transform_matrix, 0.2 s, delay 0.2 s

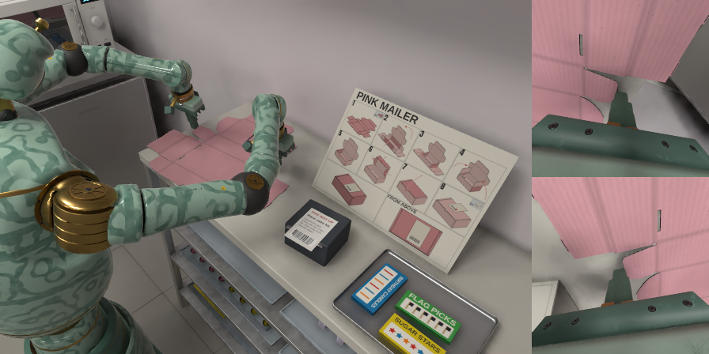R 654 -198 32, 21 2 -98, -5 100 1, 0. L 634 148 32, 20 2 -98, -6 100 1, 0. Base. Camera -86 -789 775, 58 50 -65, 65 -76 0
right matrix: -0.977 -0.046 0.207 0.654 -0.043 0.999 0.019 -0.198 -0.208 0.010 -0.978 0.032; gripper: 0.000
left matrix: -0.977 -0.059 0.205 0.634 -0.057 0.998 0.017 0.148 -0.205 0.005 -0.979 0.032; gripper: 0.000
base: 0.000 0.000 0.000

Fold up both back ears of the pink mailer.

right matrix: -0.978 0.045 0.202 0.623 0.047 0.999 0.007 -0.184 -0.201 0.016 -0.979 0.046
left matrix: -0.979 0.038 0.201 0.634 0.037 0.999 -0.007 0.149 -0.201 0.000 -0.980 0.046
